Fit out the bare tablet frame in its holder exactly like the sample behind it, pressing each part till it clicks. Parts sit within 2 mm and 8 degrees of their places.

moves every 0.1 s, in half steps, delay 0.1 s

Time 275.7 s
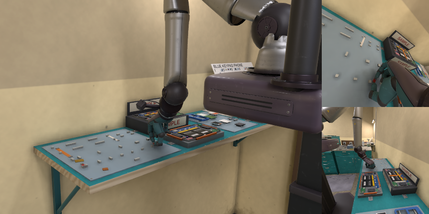C512 R497585496500600500462500592008t518530607i518563608m507543568r490540560l479539555e512446478

R502480500m500500497r500501498l500501498
R502488500
hold
Rm500501499r499501499l500501499
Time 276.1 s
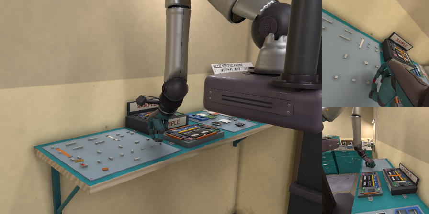C512 R497583496500600500462500592008t518530607i518563608m507544564r490541558l478541552e513444477

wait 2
R512494511500496500500
R524490527500490500500
R547486553500482500500
R568486576500474500500
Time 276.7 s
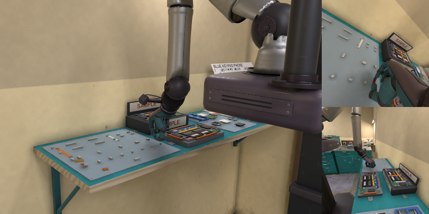C512 R499582498500600500459500591009t518530607i518563608m507544564r490541558l478541552e515443478

R585488597500466500500
R595490608500462500500
R593492605500464500500
R586494593500468500500
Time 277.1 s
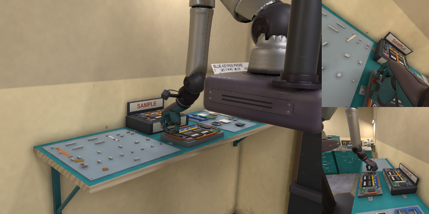C512 R515580517501600500440500580009t518530607i518563608m507544564r490541558l478541552e540441493

R565498570500474500500e628510540
R544504546500482500500
R523504524
hold
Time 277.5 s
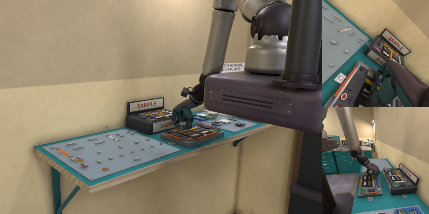C512 R524581527501600500431500572009t518530607i518563608m507544564r490541558l478541552e558442498

hold
hold
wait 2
R499500496
R497500495
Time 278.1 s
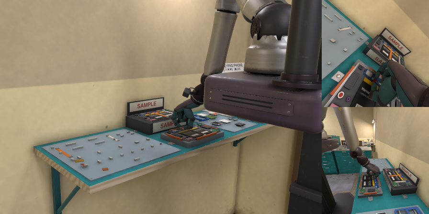C512 R524581527501600500430500572009t518530607i518563608m507544564r490541558l478541552e558443499

Rt499503499i501495498r500501500
hold
hold
hold
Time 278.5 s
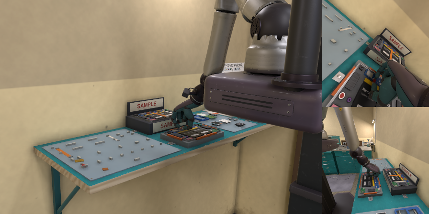C512 R523581527501600500430500572009t517530607i518562608m507544564r490542558l478541552e558443499

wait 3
R502500500500502502500
R502504500500506502500
R502506500
R500508498
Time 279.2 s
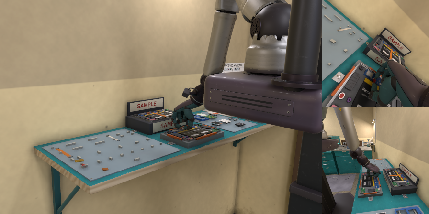C512 R524581527500600500432500573009t517530607i518562608m507544564r490542558l478541552e558443499

hold
R500502498
hold
hold
hold
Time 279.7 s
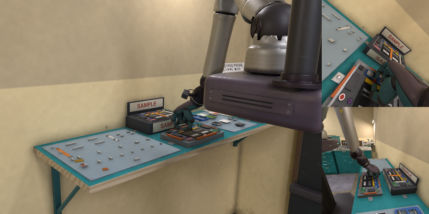C512 R523582527500600500432500574009t517530607i518562608m507544564r490542558l478541552e557444499

hold
R502500499
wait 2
R502498500t500502499i501498499
Rt499500500i500499500
Rt500498500i500502500
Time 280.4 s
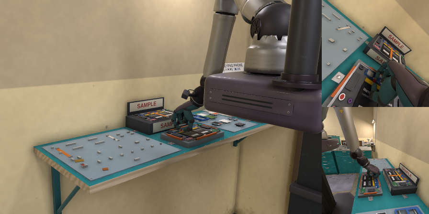C512 R524582527500600500432500574009t517530607i518562608m507544564r490542558l478541552e557444499

Rt500495501i499504500
R500498498t500496500i499505500m500500502r500500501l500499501
Rm500499505r500500503l500500503
Rt500500499m500500506r500499504
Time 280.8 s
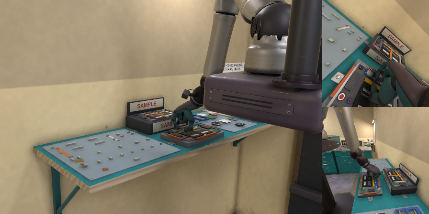C512 R524582527500600500432500574015t517526607i517566608m507544565r490542558l478541553e557444499

Rm500500506r500500504l500499503
Rm500500505r500500503l500499503
R500498498r500500502
R500494498r500500502
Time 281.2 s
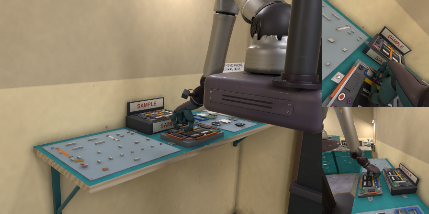C512 R524582527500600500432500574015t517526607i517567608m507544572r490542562l478540556e557444499

R500490498m500500501r500500502l501500502
R502482499
R502476499r500499501
R502476499r500499501l500499501
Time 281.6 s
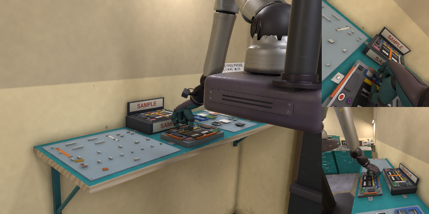C512 R524580527500600500432500574015t517526607i517567608m507544574r490542565l478540559e558442498

hold
R500492498r500499501
Rl501500500
hold
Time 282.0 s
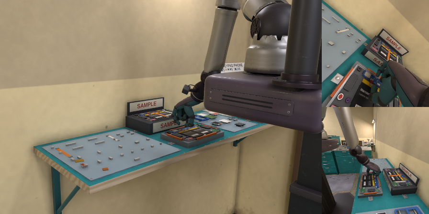C512 R524578527500600500432500574015t517526607i517567608m507544574r490540566l478539560e558440497

hold
R500500498t501505500i501495500
R499504498
R499510498t500505500i500495500
R497514497i500497500
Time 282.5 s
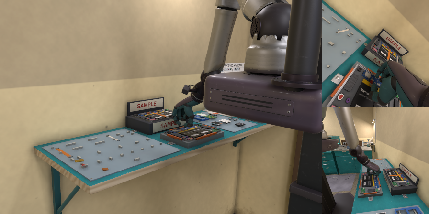C512 R524579527500600500432500574008t518530607i518563608m507544574r490540566l479539560e558441498

R499512498
R499508496t500501500
R501504496t500503497i501494497m500500499r500500499l500500499
Rt500501500i500500499m499500500r500501500l500500501
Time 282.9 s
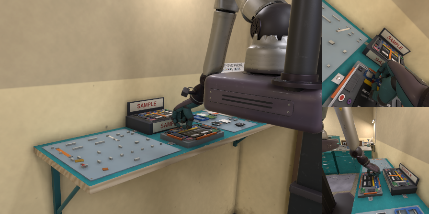C512 R523581527500600500432500574004t517533606i518560607m507544574r490540566l479539559e557442498

Ri500501500r500501500l500500501
Rm500500501r500500501l500500501
hold
hold
R502502500
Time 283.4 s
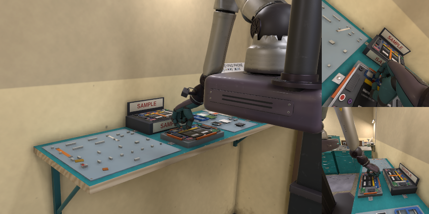C512 R523581527500600500432500574004t517533607i518561607m506544574r490540567l479539560e557443499

R502504500502500499500
R502506500
R500506498
R500506498
